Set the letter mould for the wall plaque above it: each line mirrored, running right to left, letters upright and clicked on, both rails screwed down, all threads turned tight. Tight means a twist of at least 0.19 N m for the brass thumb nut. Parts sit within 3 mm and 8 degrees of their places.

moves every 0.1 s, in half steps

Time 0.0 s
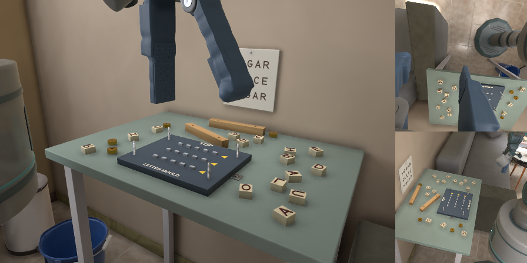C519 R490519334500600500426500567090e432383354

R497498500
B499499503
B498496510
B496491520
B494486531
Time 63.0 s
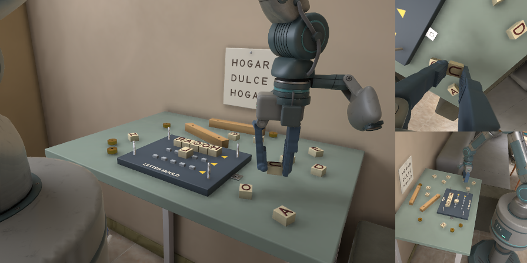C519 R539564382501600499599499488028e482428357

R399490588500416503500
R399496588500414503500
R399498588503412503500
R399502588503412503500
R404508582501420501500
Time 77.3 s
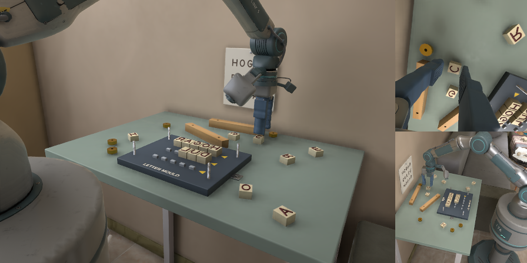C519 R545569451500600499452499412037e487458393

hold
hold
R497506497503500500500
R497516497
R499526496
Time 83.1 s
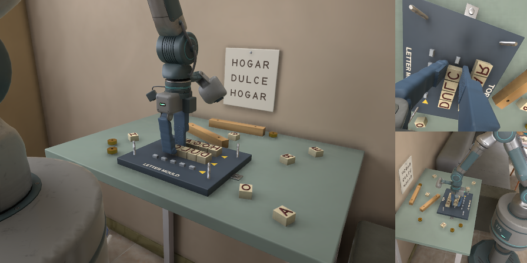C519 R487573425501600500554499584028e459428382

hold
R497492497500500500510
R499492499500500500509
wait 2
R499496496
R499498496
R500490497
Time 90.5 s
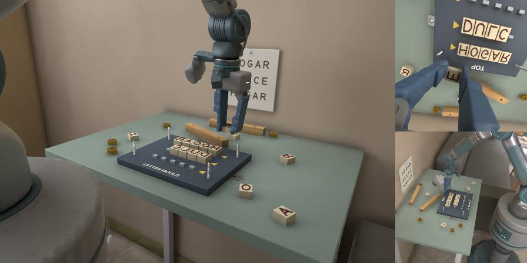C519 R513560429499600503428497569028e468429377

R390496496500594508500
R393496499498594510500
R401498499497594508500
R412502499496596510500
R434514498496596510500
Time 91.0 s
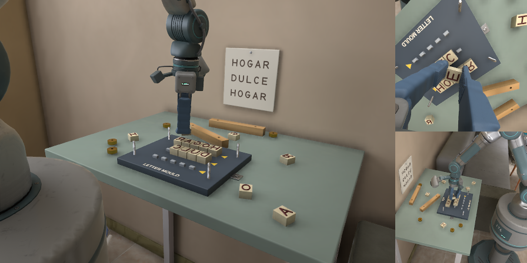C519 R488561429495600504503496600028e456423376

R452526497496592510500
R472528497497570506500
R484518498497544503500
R493508499499520501500
hold
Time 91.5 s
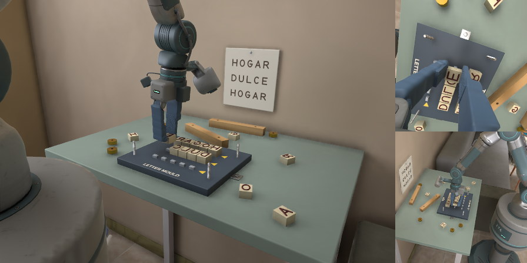C519 R480566429493600504554500584028e456425379

hold
hold
R499506499501502499500
R500516500
R499522499
R499520499501500499500
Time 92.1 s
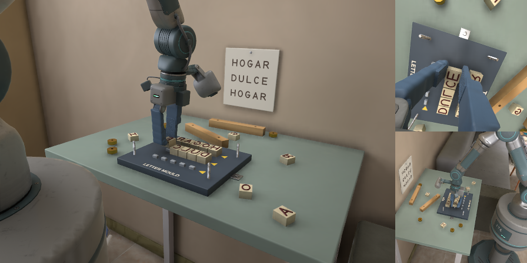C519 R481569429493600505554500584028e457426381

R499516499
R499514499
R500518497
R500522497
R500520497
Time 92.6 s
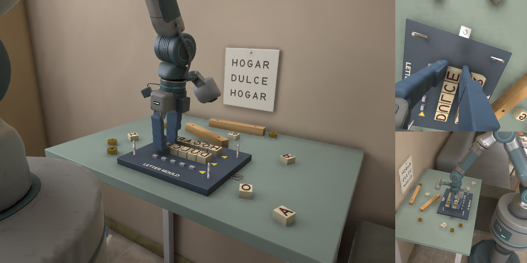C519 R481573429493600505555499584028e458428383

R499518499
R499506499
R499496499
R499494499
hold
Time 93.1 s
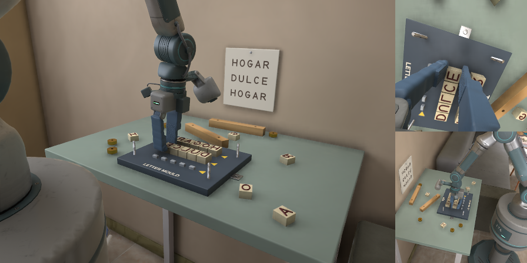C519 R481573429493600505554499584028e458428383

hold
R500494497500500500510
R500494497500500500509
hold
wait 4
R497496497
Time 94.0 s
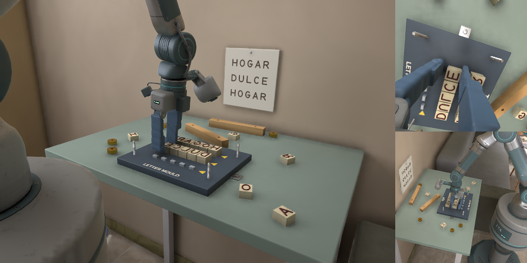C519 R481572429493600505554499584037e458428383

R497490497
R499480499
R497470500
R497466500
R490474510501490499500
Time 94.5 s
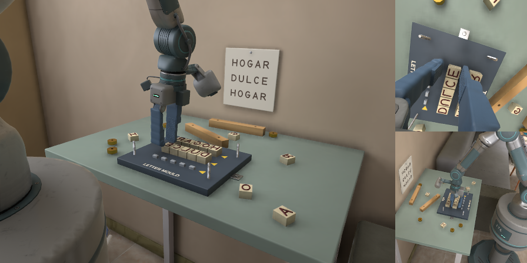C519 R481568429493600505554499584037e456425380

R473486524500474497500
R450496546500452494500
R426498567500430492500
R413498580500416492500
R406498584499412493500
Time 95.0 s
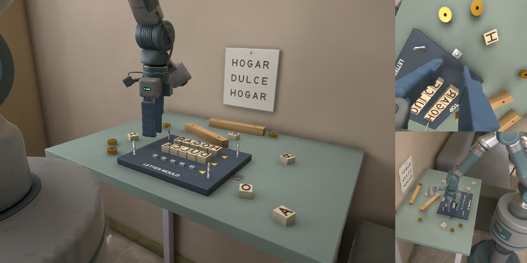C519 R467566442497600503511498599037e447427386

R410502582499416496500
R417510575499424496500
R434512559500442497500
R459512535499464499500
R480506514500484500500
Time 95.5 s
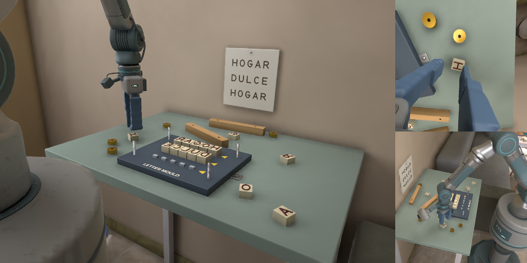C519 R449569459501600499455501589037e437433397

R494502503
hold
R499498499501500501500
hold
hold
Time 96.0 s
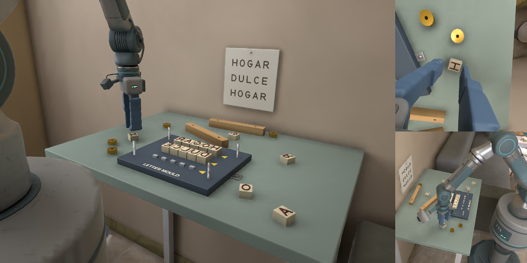C519 R448569460500600500453500588037e437433398

R497506497
R497516497
R496526499
R499530499
R499526499
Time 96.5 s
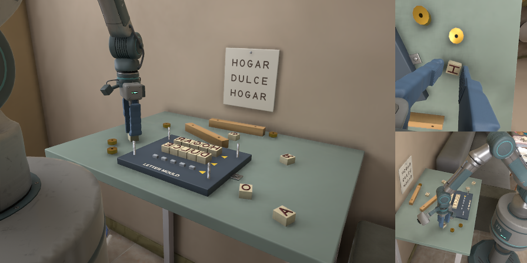C519 R448574460500600500453500588037e437436401

R500520497
R500510497
hold
R499498496
R499498496500498500479
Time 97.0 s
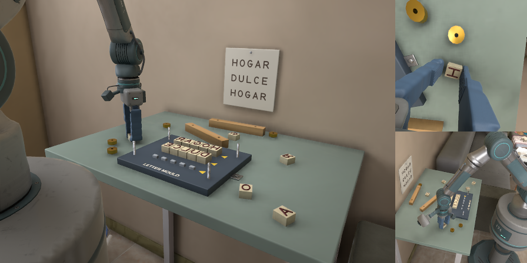C519 R448577459500600500453500588037e438438402

hold
hold
hold
hold
hold
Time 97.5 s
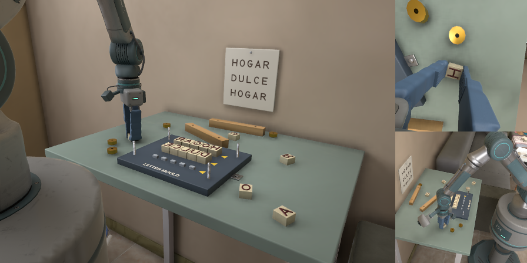C519 R448578459500600500452500588028e438438402

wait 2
R504482493500502500500
R511464483500506500500
R533438459501516499500
R553426434500526500500
R572438416500536500500
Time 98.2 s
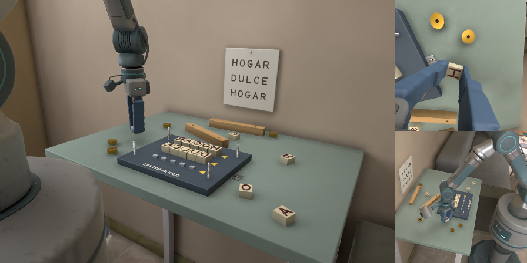C519 R454567452500600500461500592028e440430393

R580468405499544499500
R584490400499552499500
R584496400499556499500
R583498399499558499500
R585498398499558499500
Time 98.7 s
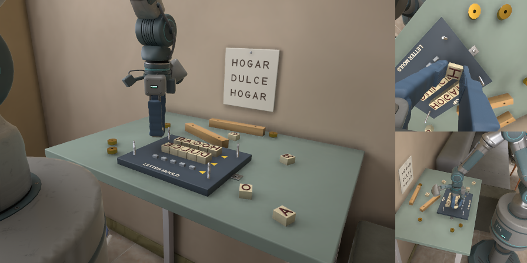C519 R475563429500600501505499600028e450422378

R585500398499558499500
R584500400499556499500
R577508407496550499500
R567512420496542499500
R544514445497528497500
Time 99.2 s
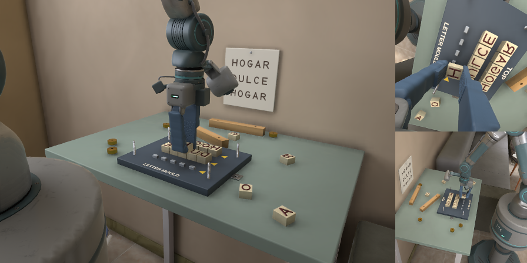C519 R495565406499600500548500588028e460421368

R524510471500514497500
R507506487499506499500
hold
hold
hold
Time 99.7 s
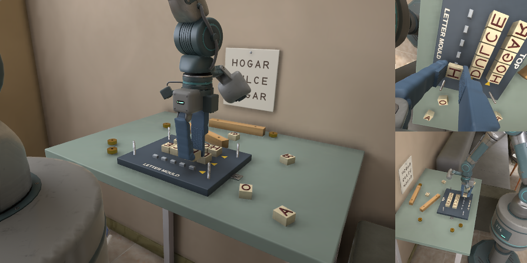C519 R499567402500600499554500584028e463422367

R499506499501500499500
R499516499
R497522497501500499500
R497520497
R499516499
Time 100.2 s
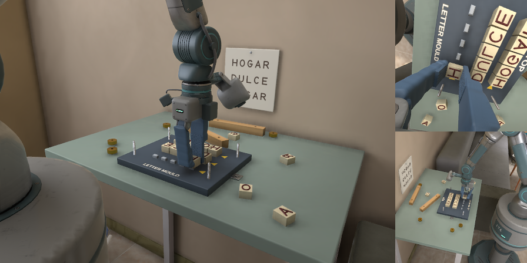C519 R498571402501600500554499584028e465423369

R499514499
R499518499
R499522499
R499520499
R499516499
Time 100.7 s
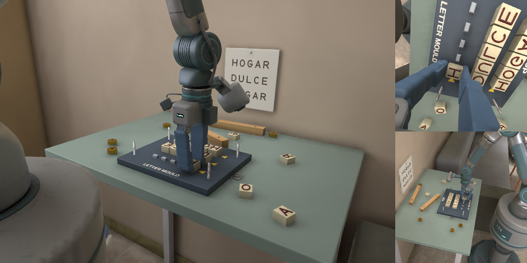C519 R498573402500600500554500584028e467425371

R499506499
R499496499
R499492499
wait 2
R497496497
hold
R497496497500500500500
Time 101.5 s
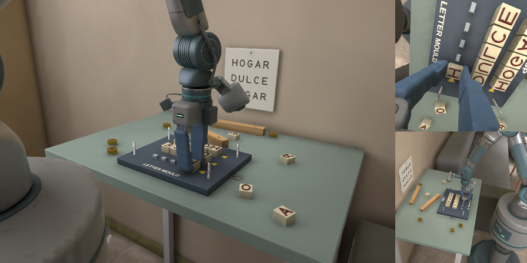C519 R498573402501600501554499584028e466425371

hold
R499498499
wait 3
R499498499500500500510
R499498499500500500509
hold
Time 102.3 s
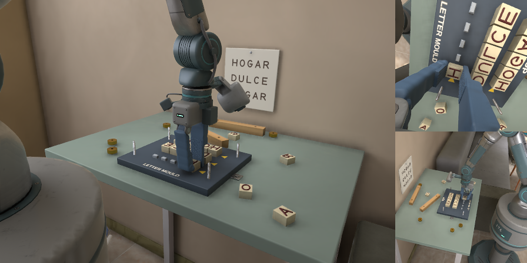C519 R498573402500600501554499584028e466425371

hold
hold
R500486497
R501470499
R514446489501494499500
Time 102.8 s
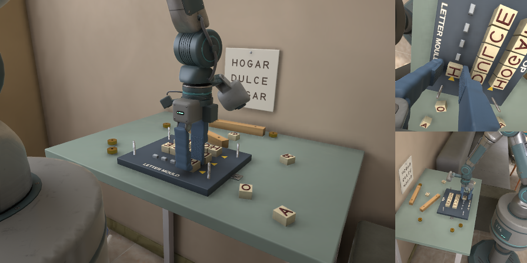C519 R499571402500600500554499584037e465424369

R531430475500486500500
R558438454500476500500
R581470437500464500500
R591508430499458499500
R588538430497460500500
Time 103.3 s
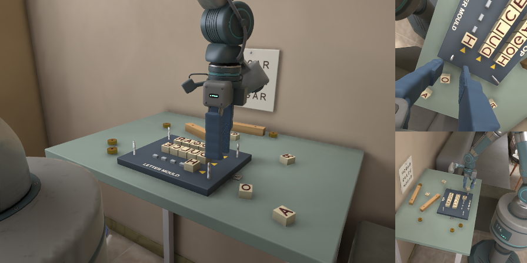C519 R514561391500600501533499594037e467421359

R567546446497470500500
R541538465499480499500
R517522483
hold
hold
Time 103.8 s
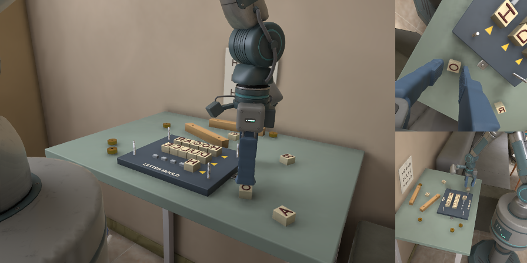C519 R524569383500600500518500598037e477426358

R499498499500500500500
hold
hold
R496508499
R494518497
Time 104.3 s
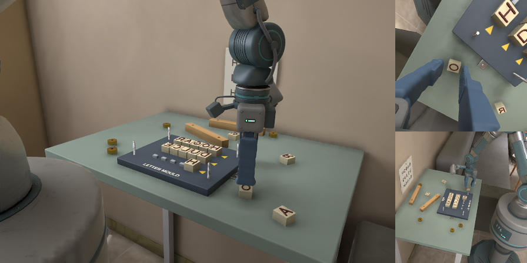C519 R524570383500600500518500598037e478426359

R494526497
R497528497
R497526497
R497520497
R499510496
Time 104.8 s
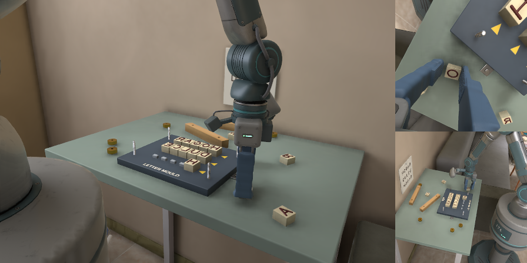C519 R524577383500600500518500598037e482430361

R499504496
hold
hold
R499498499500500500479
hold
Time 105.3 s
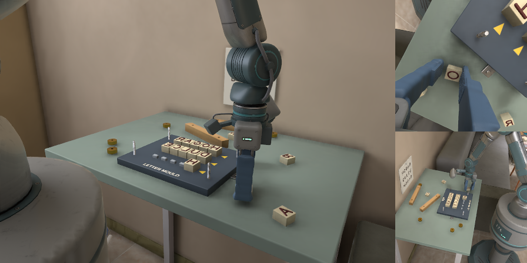C519 R524577383500600500518500598033e482430361

hold
hold
hold
hold
R499482499
R496464501
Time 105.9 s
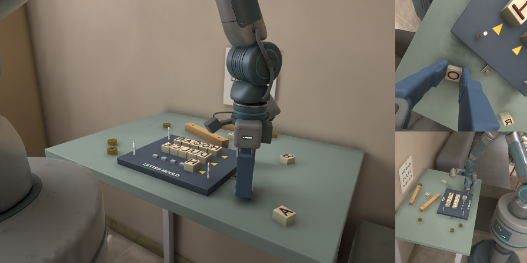C519 R524576383500600500518500598028e482430361

R483434511501504499500
R463418522500512500500
R437426542500522500500
R420452559500530500500
R407480568501534501500
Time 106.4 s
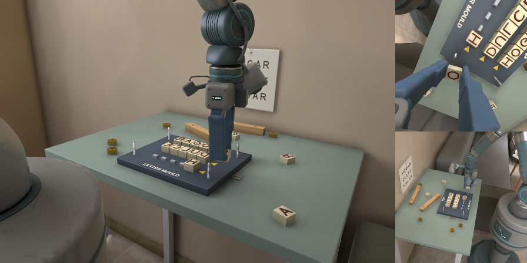C519 R510561393501600500534500594028e466420359

R406496570501536501500
R410514563501532501500
R424528554501524501500
R449530533501514501500
R473522518501508501500
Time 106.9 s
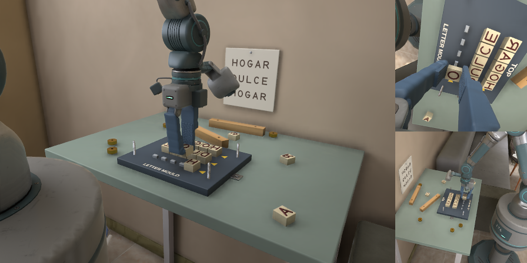C519 R493565406501600499553500585028e458420368

R489510506
hold
hold
hold
R497508497
R496516499501500499500
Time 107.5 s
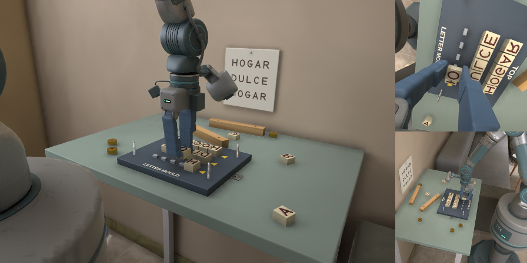C519 R492568406501600500554500584028e459421370

R496522499
R499520499
R499518496
R500514497
R499518499
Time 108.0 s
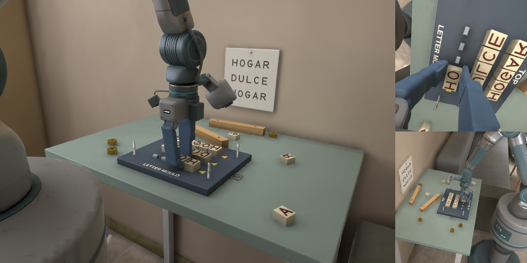C519 R491573406501600501554499584028e462424373

R499522499
R497520497
R497516497
R497506497
R497496497
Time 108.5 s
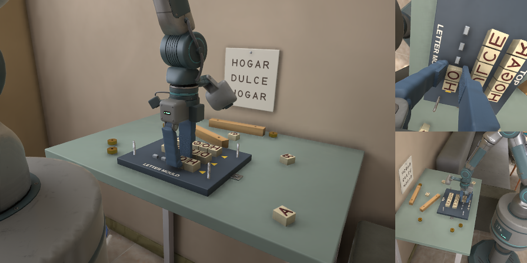C519 R492573406501600500554499584028e462424373

R497492497
hold
hold
R497496497
hold
hold
hold
R499498499
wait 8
R499498499500500500510
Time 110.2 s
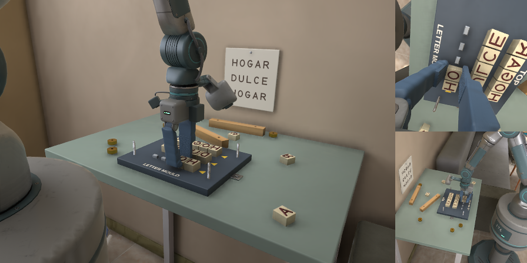C519 R492573406501600501554499584028e462424373

R499498499500500500509
hold
hold
R500490497
R499472499
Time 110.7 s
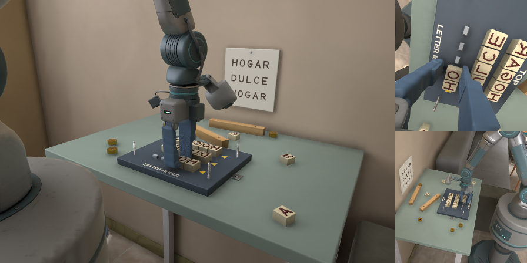C519 R492572406501600500554499584037e462424373

R500456500
R499448501
R504456507500494500500
R513474521500484500500
R526490547500466500500
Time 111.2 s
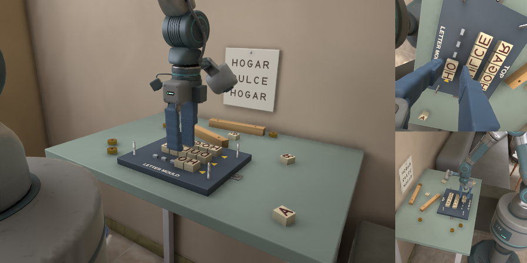C519 R493563410501600500548499588037e458420368

R542498574500446500500
R553498591500430500500
R558498600500420500500
R560498604500416500500
R561498605501414499500
